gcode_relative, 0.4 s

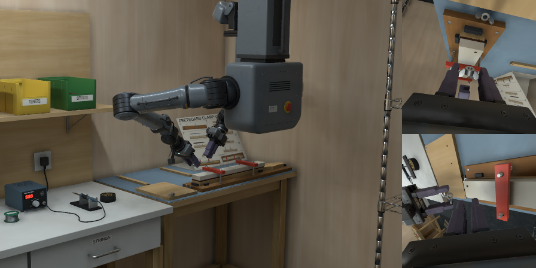R 388 -92 1051, 0 61 -79, 0 -79 -61, 14. L 385 5 1024, -1 -71 -71, 100 0 -1, 38. Base. Camera -1492 1838 1588, 70 -70 -16, -71 -71 1

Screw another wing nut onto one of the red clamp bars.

T1 G91 G1 X-3.6 Y46.7 Z4.3 A6.0 B0.0 C0.3 S14.0
T2 G91 G1 X0.0 Y0.0 Z0.0 A0.0 B0.0 C0.0 S27.8
